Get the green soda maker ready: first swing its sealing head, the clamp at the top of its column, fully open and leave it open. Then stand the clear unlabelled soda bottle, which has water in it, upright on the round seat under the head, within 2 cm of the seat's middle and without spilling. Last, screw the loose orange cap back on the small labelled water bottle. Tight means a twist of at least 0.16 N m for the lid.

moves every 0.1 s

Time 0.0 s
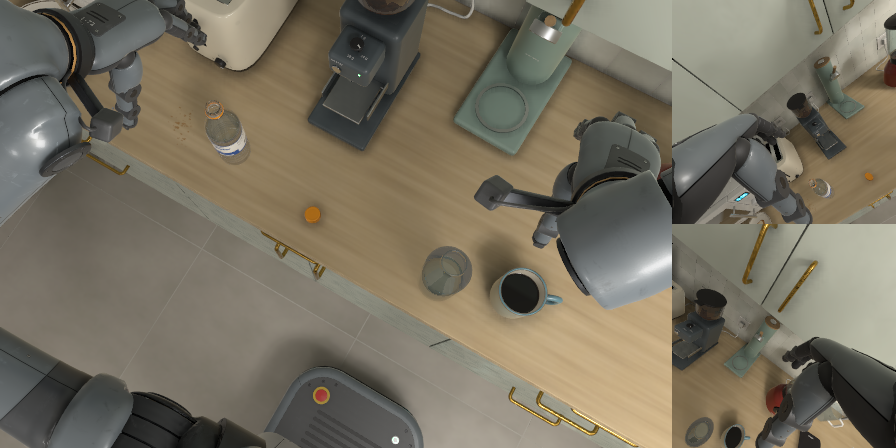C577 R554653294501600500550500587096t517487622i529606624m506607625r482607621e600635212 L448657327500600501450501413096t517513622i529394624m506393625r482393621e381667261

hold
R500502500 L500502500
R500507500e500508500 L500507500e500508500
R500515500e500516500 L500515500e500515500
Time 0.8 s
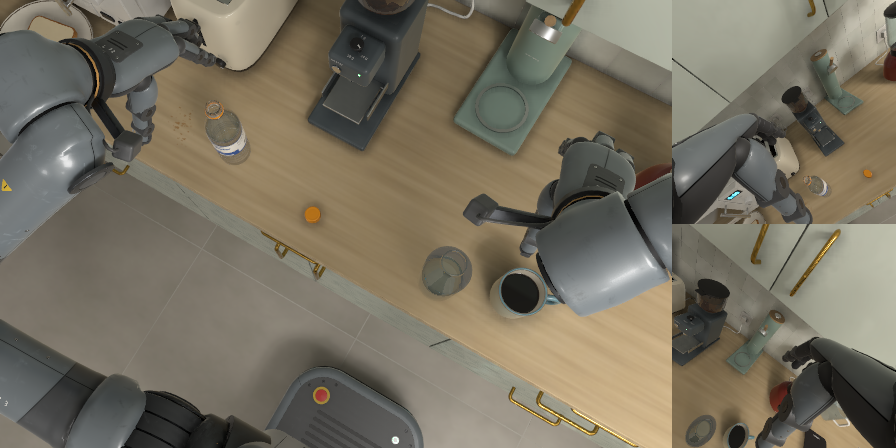C577 R554665294501600500550500587096t517487622i529606624m506607625r482607621e601646212 L448669327500600501450500413096t517513622i529394623m506393625r482393621e381678261

R500519500e500520500 L500519500e500521501
R500519499e500520500 L500519499e500520500
R500519499e500520500 L500520499e500519500
R500520500e500520500 L500520500e500519500
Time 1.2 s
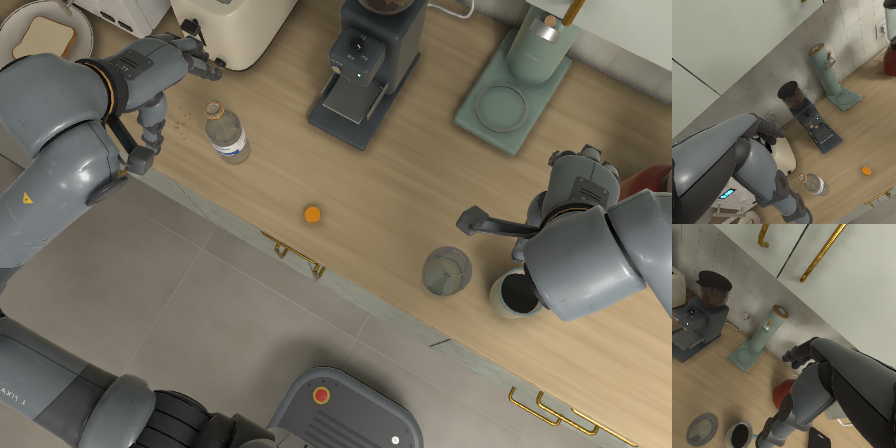C577 R554675293501600500550500587096t517487622i529606624m506607625r482607621e601655212 L448679326500600501450500413096t517513622i529394623m506393625r482393621e381687261

R500519500e500519500 L500519500e500519500
R500520500e500520500 L500519500e500520500
R500516500e499519500 L500516500e501518501
R500509500e498514501 L500509500e501512502
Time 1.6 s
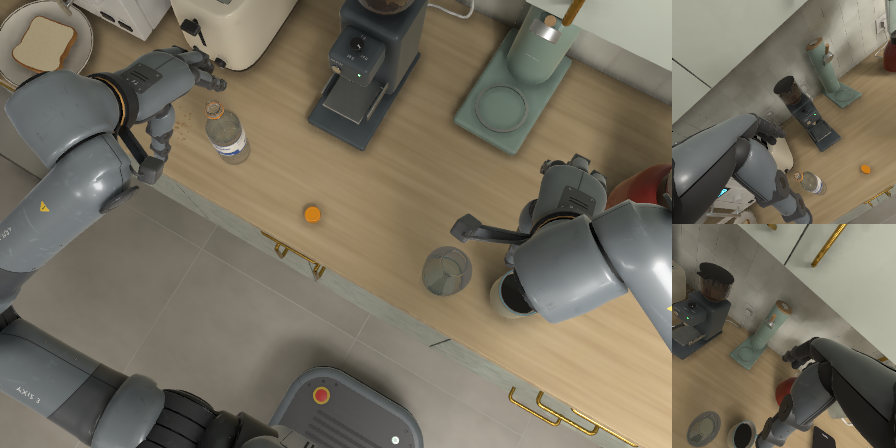C577 R554682294501600500550500587096t517487622i529606624m506607625r482607621e601663212 L448687327500600501450500413096t517513622i529394624m506393625r482393621e381696261

hold
hold
hold
hold
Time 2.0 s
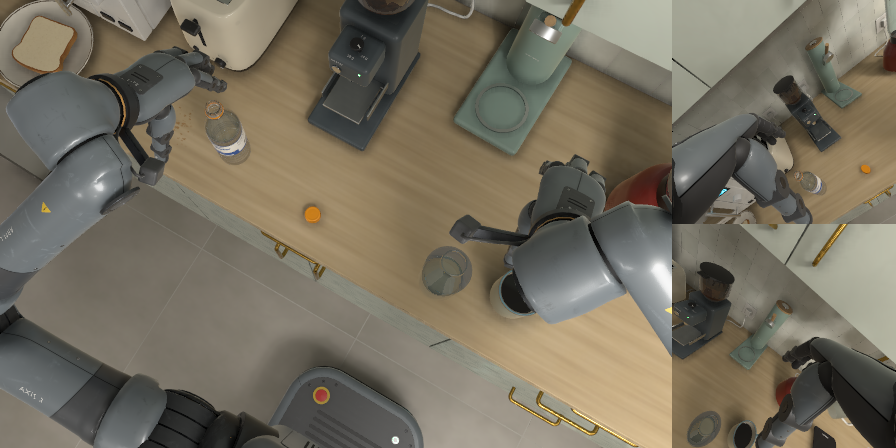C577 R554682294501600500550500587096t517487622i529606624m506607625r482607621e600665212 L448687327500600501450501413096t517513622i529394624m506393625r482393621e381697261

hold
R501505513503497500500 L501510509501496498500
R502510526507493500500 L502520518501491495500
R502515538509490501500 L504529526501487492500
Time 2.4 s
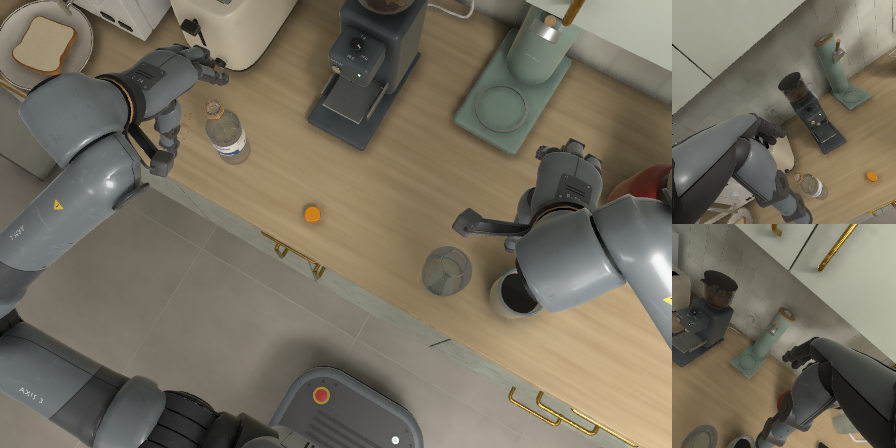C577 R555684299501600505545495589096t517487622i529606623m506607625r482607621e601667213 L448691330503600502456503410096t517513622i529394623m506393625r482393621e381698260

R503518546511489501500 L504534532502485491500
R505521549513488500500 L505537533503484491500
R507522549515488499500 L506539531503484490500
R509523546516489499500 L509540527503486489500e497504494
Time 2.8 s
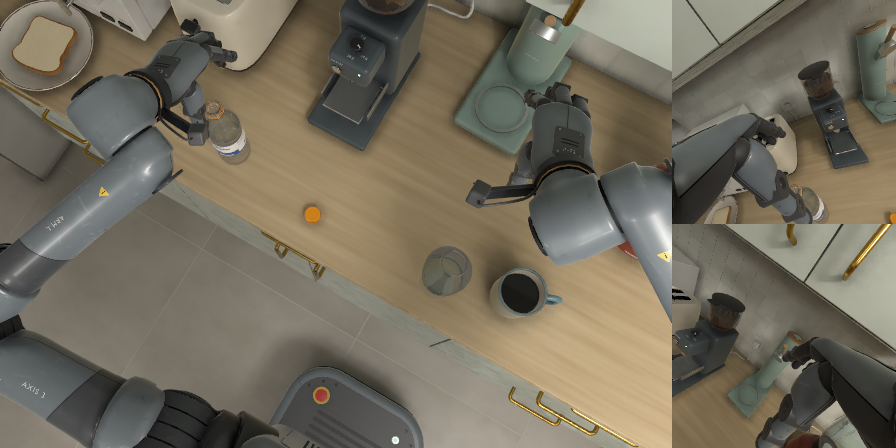C577 R557693320499598522529479593096t517487622i529606623m506607625r482607621e602675218 L451706344516598506478510403096t517513622i529394623m506393625r482393621e380702258

R511524545516490498500 L513542523503488489500
R514527542517491497500 L517544518504490488500
R517530540517493496500 L520546514504491488500
R520533537517494495500 L524546508503493487500
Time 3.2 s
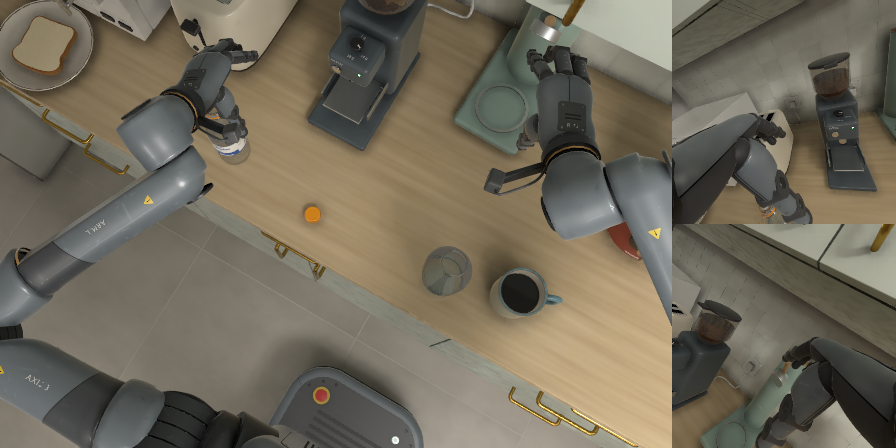C577 R563705341500589546514454588096t517487622i529606623m506607625r482607621e603686220 L459727353533593515498517401096t517513622i529394623m506393625r482393621e379703257

R521534533516495494500 L527544502502496487500e501503503
R519530524513497494500 L530541494501499487500
R514522516510498495500 L533538488501501487500
R508512508 L534534482500502487500
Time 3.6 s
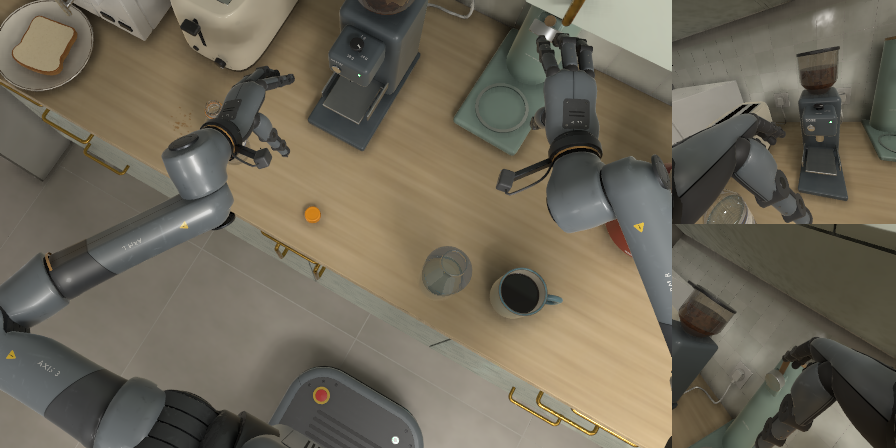C577 R571716352504579561505439579096t517487622i529606623m506607625r482607621e604695222 L473745350550585516502518402096t517513622i529394623m506393625r482393621e380707259

L535532477499504487500
R500499500501500500500 L535529473498505487500
L535527471497506487500
R500500499 L534523468496507488500
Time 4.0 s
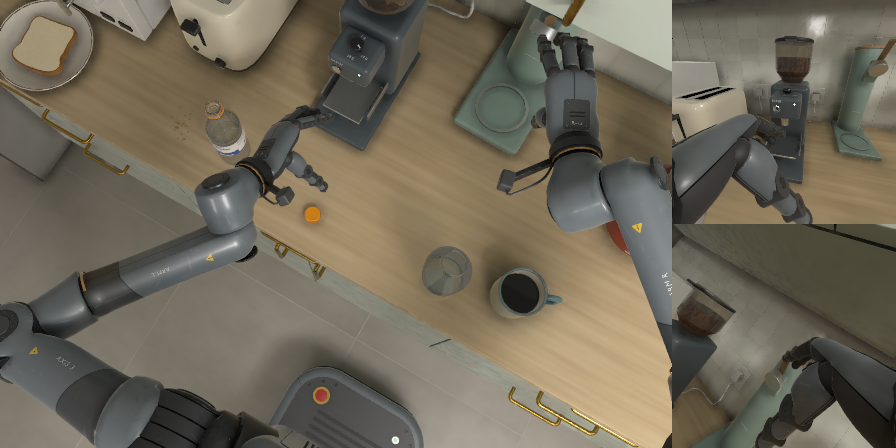C577 R571716352504579562505438579096t517487622i529606623m506607625r482607621e604696222 L489757338566575509497514401096t517513622i529394623m506393625r482393621e382723257

L533520465496507489500e507531489
L531516462495508489500
L530514459494509489500
L528512458494509489500
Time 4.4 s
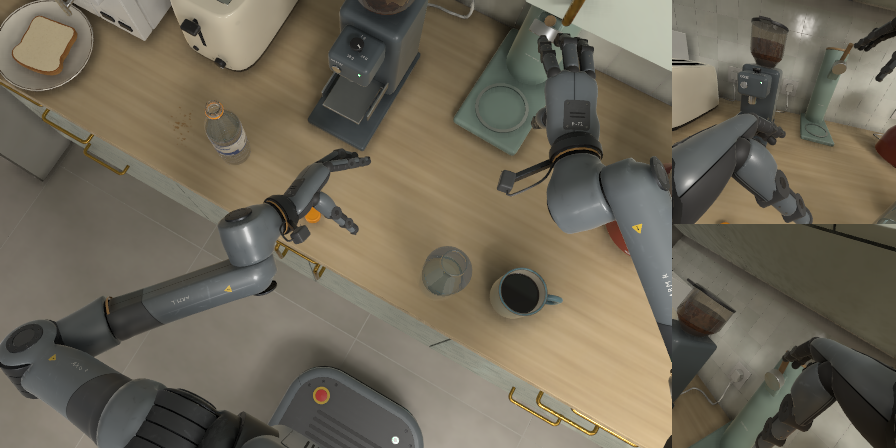C577 R571717352504579562505438579096t517487622i529606623m506607625r482607621e604696222 L503763321577563495487507401096t517513622i529394623m506393625r482393621e385736252

L528511458494509489500
L529511458493509489500
L528511459494509490500
L523509466495507492500
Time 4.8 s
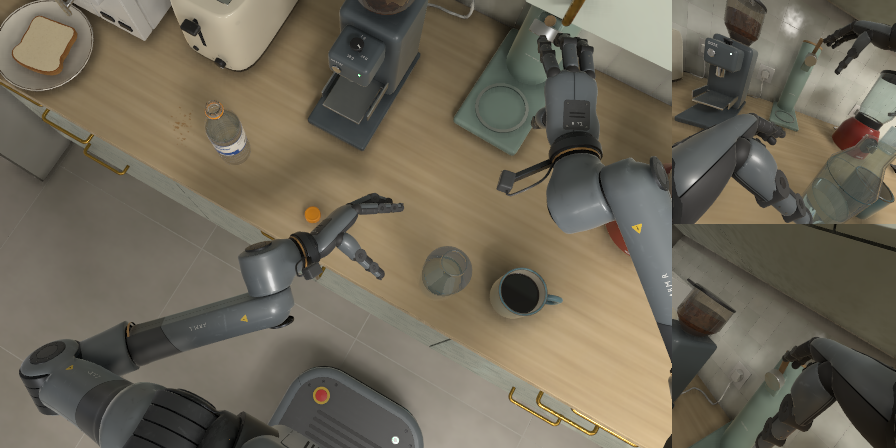C577 R571717352504579561505438579096t517487622i529606623m506607625r482607621e604696222 L515768302584549479475502403096t517513622i529394623m506393625r482393621e389745246

L516507476496505494500
L509503487498503497500
hold
L500500500
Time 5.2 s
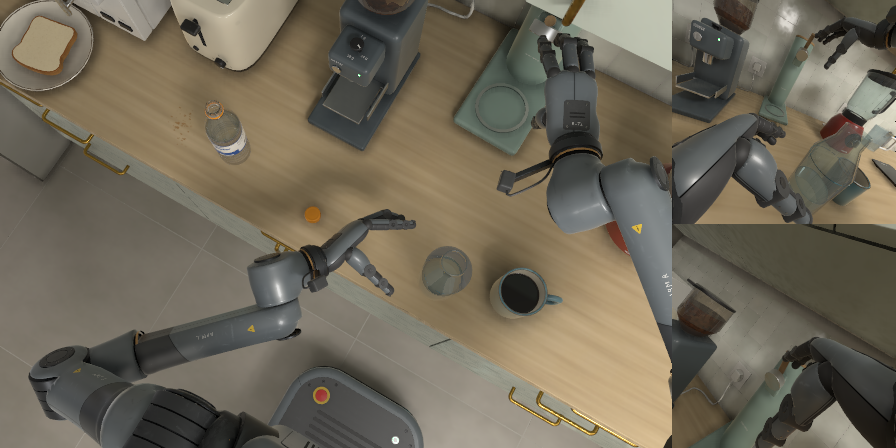C577 R571717352504579562505438579096t517487622i529606623m506607625r482607621e604696222 L519769297585546475472500404096t517513622i529394623m506393625r482393621e391749244

hold
hold
Rt517509502i501507497m500503500r500501500
Rt548538497i502518491m500516497r499507497
Rt560569480i503530480m500529491r498520491
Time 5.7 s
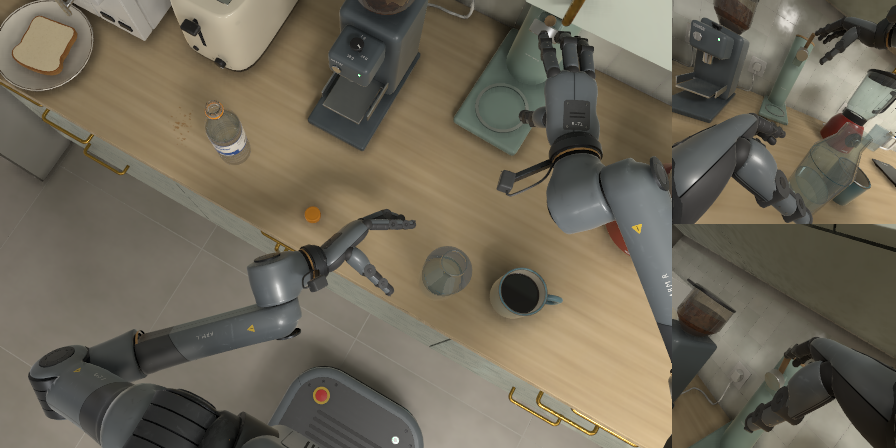C577 R571717352504579562505438579094t549506623i530617618m506617624r482611620e604696222 L519769297585546475472500404096t517513622i529394623m506393625r482393621e391749244

Rt540588460i503529477m500537482r497525486
Rt498583454i502518484m500529481r497527482
Rt479554469i501506493r498517486
Ri500504496m500506493r499510491
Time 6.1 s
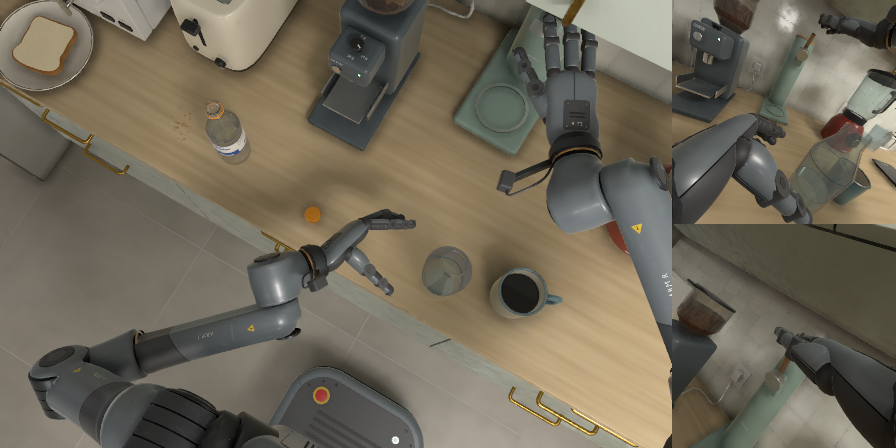C577 R571717352504579562505438579030t566598576i533640600m506651604r479641601e604696222 L519769297585546475472500404096t517513622i529394623m506393625r482393621e391749244

Rm500503497r499505495
R500500502t494503499
R499501510t499501499i500501498
R498503521t499501499i500501498m500501499r500501498
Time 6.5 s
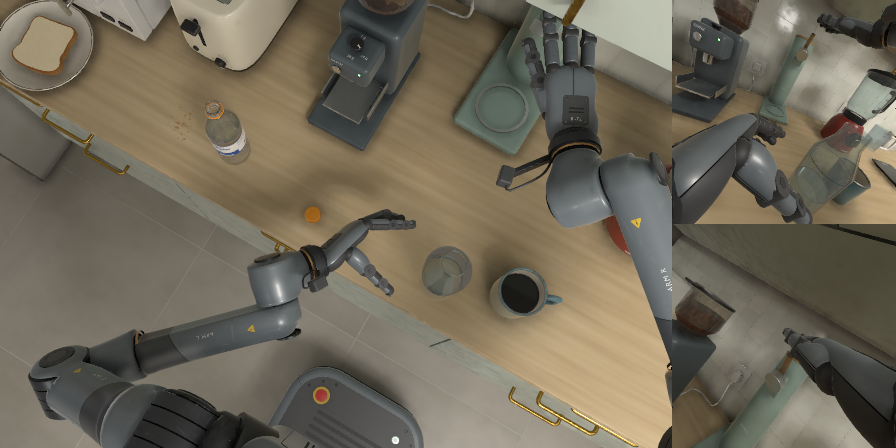C577 R571717355504579561505438579028t559603574i533642597m506653602r478645597e603696223 L519769297585546475472500404096t517513622i529394623m506393625r482393621e391749244

R498505531t499500500m500501498
R498507535i500501498r500501499
R498511527t499500500i500501498r500499501
R499515515i500502497m500502498
